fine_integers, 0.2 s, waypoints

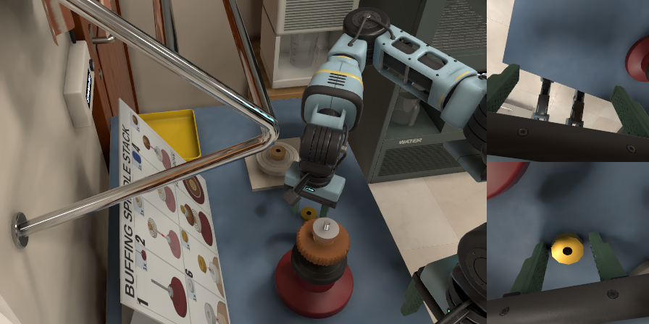R 371 -351 15, 0 0 -100, 70 -72 0, 50. L 428 57 276, 0 0 -100, 0 -100 0, 110. Base. Camera 730 188 828, -25 -65 -72, -94 34 2
37123,-35146,1537,29108,11797,-89,5004,42836,5743,27604,-31414,-1,-2,11000,0,0,0

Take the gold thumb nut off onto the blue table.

37119,-35122,1505,29107,11815,-62,5552,42835,5748,27613,-31415,-1,-1,11000,4,2,-1
